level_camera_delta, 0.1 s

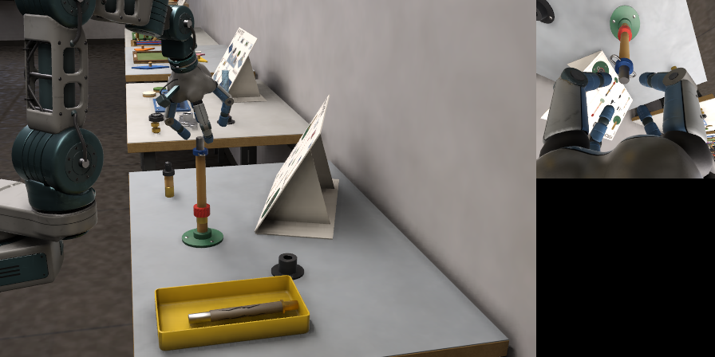R -143 367 1335, 19 92 34, -30 -28 91, 68, tips 0 -43 157, 43 0 157, 0 43 157, -43 0 157. Base. Camera 642, 0 35 94, 100 -1 0

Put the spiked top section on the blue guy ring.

R490483519500499500491t500504500i495500500m500495500r505500500 B500500500
